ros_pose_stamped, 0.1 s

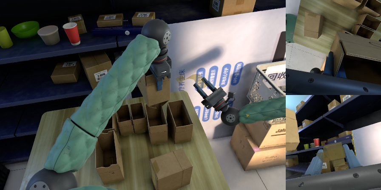R 790 385 328, 60 67 44, 73 -68 3, 48. L 582 560 482, 1 -1 -100, 89 45 0, 2. Camera 25 492 979, 70 17 -69, 15 -99 -9
right_pose: {position: {x: 0.7895, y: 0.3851, z: 0.3285}, orientation: {x: -0.478, y: -0.225, z: -0.781, w: 0.332}}
right_gripper: {position: 0.0477}
left_pose: {position: {x: 0.5819, y: 0.5595, z: 0.4823}, orientation: {x: 0.523, y: 0.852, z: -0.002, w: 0.005}}
left_gripper: {position: 0.0015}

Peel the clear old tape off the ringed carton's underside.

right_pose: {position: {x: 0.7835, y: 0.3819, z: 0.3304}, orientation: {x: -0.493, y: -0.247, z: -0.761, w: 0.342}}
right_gripper: {position: 0.0378}
left_pose: {position: {x: 0.5574, y: 0.5954, z: 0.4498}, orientation: {x: 0.552, y: 0.834, z: 0.000, w: 0.000}}
left_gripper: {position: 0.0000}
